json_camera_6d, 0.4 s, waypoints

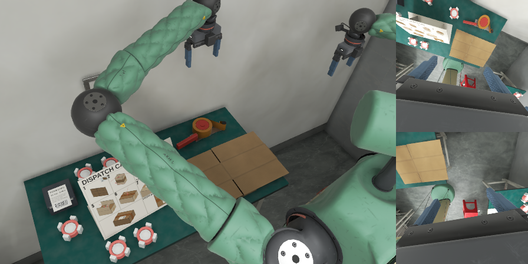R 579 -261 1335, -5 66 75, 81 -41 42, 110. L 15 -264 1174, -5 66 75, 81 -42 42, 110. Base. Camera 1375, 5 -65 -75
{"right": {"position": [0.579, -0.261, 1.335], "rotation": [-0.585, -0.630, 0.511, 0.809, -0.414, 0.417], "gripper": 0.110}, "left": {"position": [0.015, -0.264, 1.174], "rotation": [-0.586, -0.630, 0.510, 0.809, -0.415, 0.417], "gripper": 0.110}, "base": [0.000, 0.000, 0.000]}

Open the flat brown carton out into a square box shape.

{"right": {"position": [0.578, -0.261, 1.334], "rotation": [-0.585, -0.631, 0.510, 0.810, -0.414, 0.416], "gripper": 0.110}, "left": {"position": [0.015, -0.264, 1.173], "rotation": [-0.586, -0.630, 0.509, 0.809, -0.416, 0.416], "gripper": 0.110}, "base": [-0.001, -0.009, -0.001]}
